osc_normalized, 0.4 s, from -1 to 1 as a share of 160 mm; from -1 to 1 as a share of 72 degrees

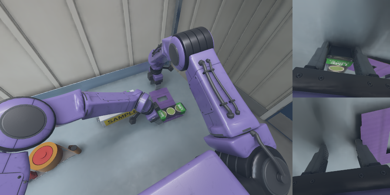R 598 -342 18, 2 0 -100, -100 9 -2, 62. L 396 -241 21, -3 -44 -90, 100 -8 1, 57. Base. Camera 117 -35 605, 56 -29 -78, -46 -89 0

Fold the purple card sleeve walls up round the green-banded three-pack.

[-0.089, 0.005, 0.263, 0.000, 0.000, 0.000, -0.33, 0.000, 0.000, 0.000, 0.000, 0.000, 0.000, 0.15, 0.000, 0.000, 0.000]
